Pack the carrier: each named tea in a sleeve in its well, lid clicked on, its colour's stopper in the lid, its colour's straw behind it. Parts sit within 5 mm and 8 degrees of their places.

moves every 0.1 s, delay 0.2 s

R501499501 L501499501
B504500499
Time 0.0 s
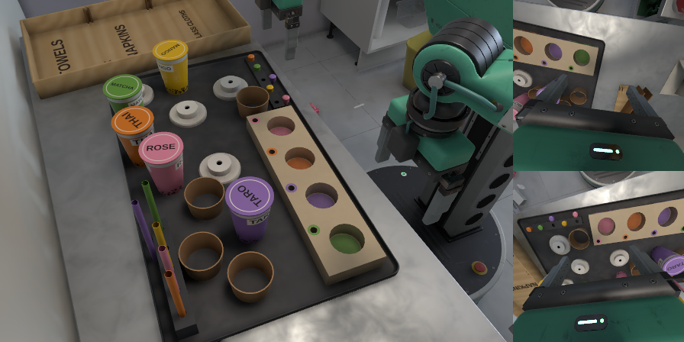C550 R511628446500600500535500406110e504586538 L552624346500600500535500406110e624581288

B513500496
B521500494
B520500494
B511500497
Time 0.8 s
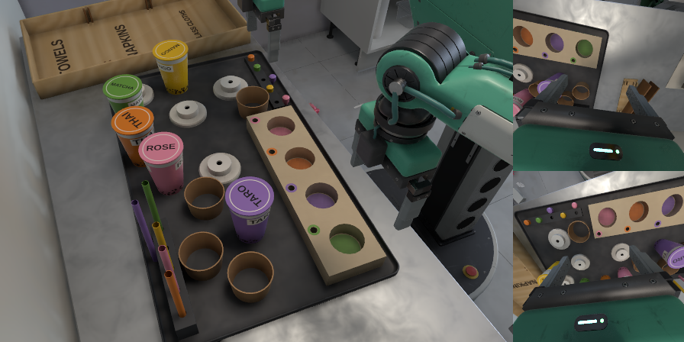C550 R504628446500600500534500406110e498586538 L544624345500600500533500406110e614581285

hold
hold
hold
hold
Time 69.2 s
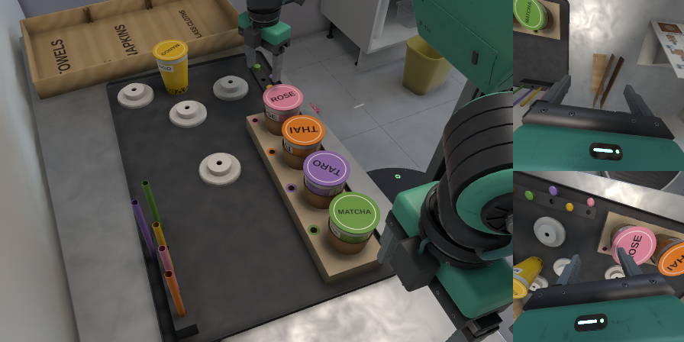C550 R501654459500600499567499426069e506597552 L539608297500600500532500405099e627579284

R472525542501509500500
R473529540500509500500e519503524
R477533535500509501500e515503518
R481534529500509501500
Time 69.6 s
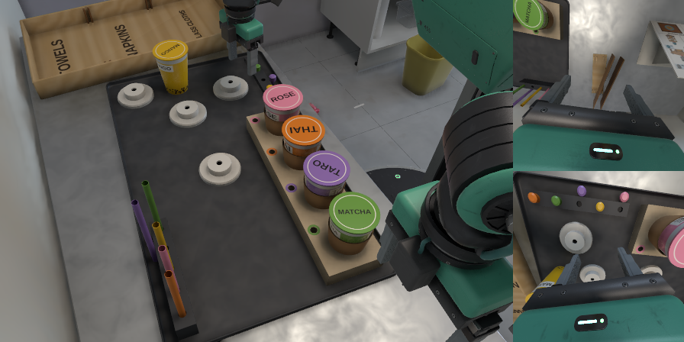C550 R488665477500600500556500417069e516598565 L539608297500600500532500405099e627579284

R487531520500508501500
R493525512500507500500
R497517505500505500500
R500510502
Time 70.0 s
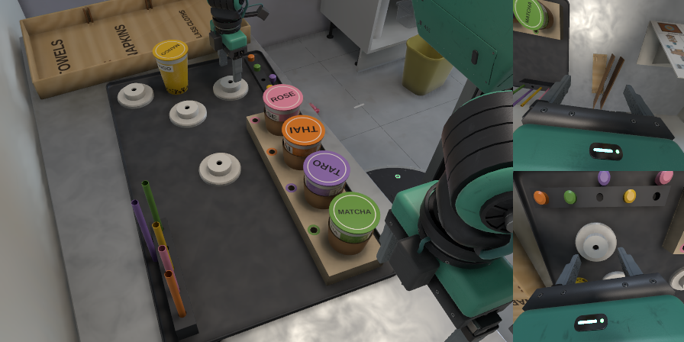C550 R482678487499600500546500411069e519601569 L538608297500600500532500405099e627579284

R501504500500501501500
R501501500
hold
hold
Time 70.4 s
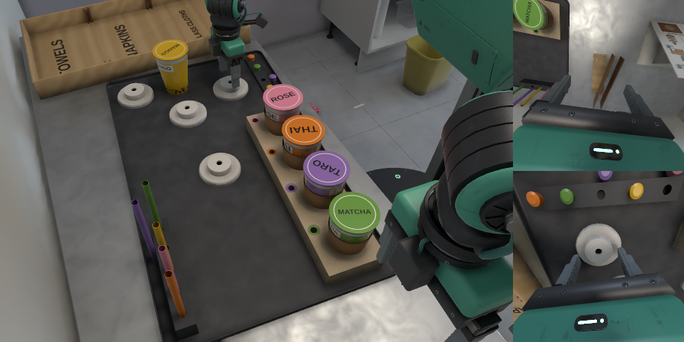C550 R482681487499600500543500410069e519602569 L538608297500600500532500405099e627579284

hold
hold
R501499500
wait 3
R501505500
R501511501500500499497
R501513501
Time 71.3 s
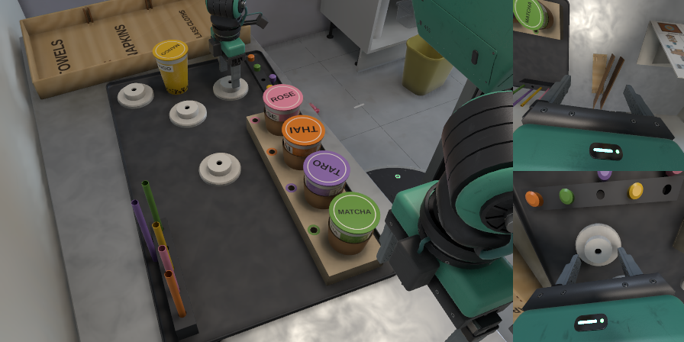C550 R482682487499600500543500410069e519603569 L539608297500600500532500405099e627579284

R501512501
R501509501499500500497
R501505500
R501501500500500500497
